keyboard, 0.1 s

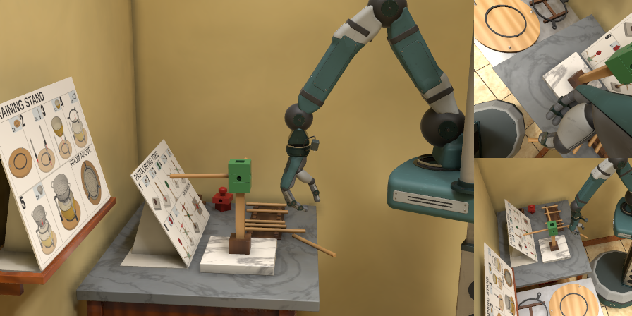R 198 574 1688, 60 80 3, -80 60 -4, 24, tips 15 27 124, 21 67 126, 4 66 125. Base. Camera 754, 0 26 97, 100 0 0

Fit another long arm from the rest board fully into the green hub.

> d3 f6 w4 e7 x1
